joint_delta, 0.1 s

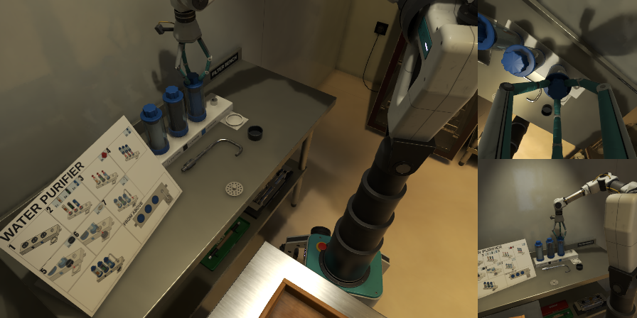R joints 110 35 -126 91 107 -66 155, 639 -228 212, 0 0 -100, -30 -95 0, 34, tips 0 -24 198, 20 11 198, -20 12 198. Torso joints 459. Base. Camera 270 683 884, 15 -65 -74, -97 -23 0

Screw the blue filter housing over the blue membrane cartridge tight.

R503500496502503502584485t500521494i470488489m527481488 B500500500
